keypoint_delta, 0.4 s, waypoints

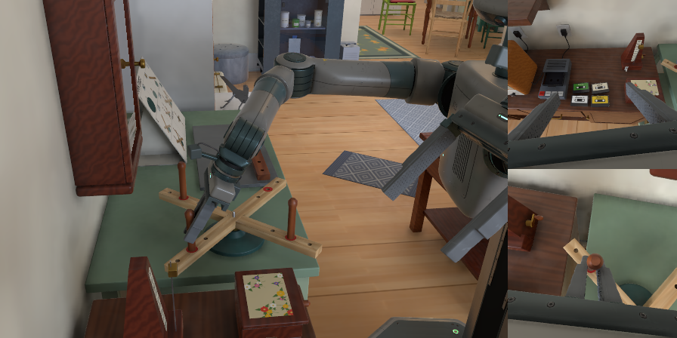R -134 632 913, -46 89 -4, -12 -1 99, 17. L 217 335 527, -66 73 -17, -27 -2 96, 128. Base. Camera 743, 1 46 89, 100 -1 0

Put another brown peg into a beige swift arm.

R501497502498499513501500480 L500500500499501499499500499 B500500500
